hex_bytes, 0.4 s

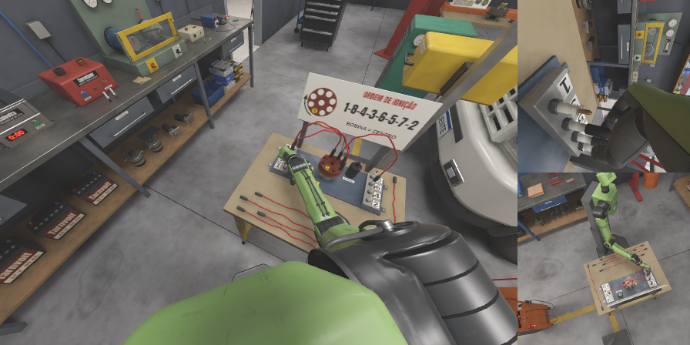R 169 694 582, 50 59 64, -80 1 61, 14, tips 15 28 124, 15 69 126, 7 43 72, -10 41 64. Base. Head -18 56. Camera 799, 0 83 56, 100 0 0

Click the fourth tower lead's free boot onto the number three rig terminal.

7EA82660D74888C90DD8D7F28287F18008008008017FA80F800800800800800800800800
